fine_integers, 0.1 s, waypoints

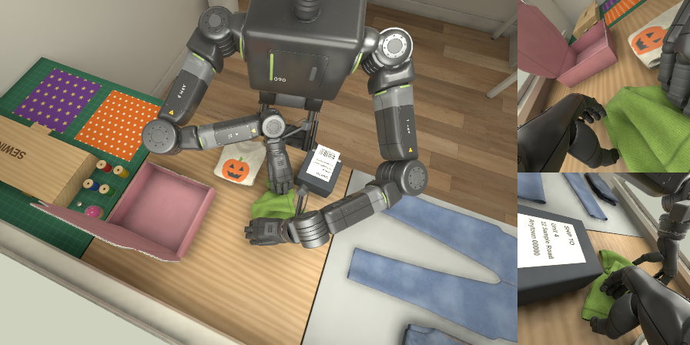R 333 20 26, 1 0 -100, 89 45 1, 46, tips 15 16 124, 21 77 126, 4 78 125, -12 78 122, -28 80 109. L 508 -6 26, -1 0 -100, -9 100 0, 60, tips 15 -10 125, 21 -85 126, 4 -85 125, -12 -86 122, -28 -87 109. Base. Camera 613 -1 779, -36 -8 -93, -19 98 -1
33306,1950,2632,16480,26628,40,4645,1504,1633,12430,2078,7732,12551,427,7823,12530,-1220,7819,12162,-2756,8015,10914,50832,-639,2588,1426,-31333,-43,6018,1475,-955,12460,2077,-8452,12561,428,-8494,12524,-1215,-8567,12150,-2758,-8708,10938,0,0,0

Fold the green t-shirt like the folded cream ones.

33289,1950,2260,16649,26621,7,4701,1520,1618,12430,2075,7730,12552,424,7811,12531,-1222,7802,12160,-2756,8072,10913,50843,-622,2310,1431,-31336,-31,6061,1439,-906,12448,2082,-8457,12564,425,-8474,12521,-1220,-8517,12149,-2768,-8718,10888,-14,-1,-3
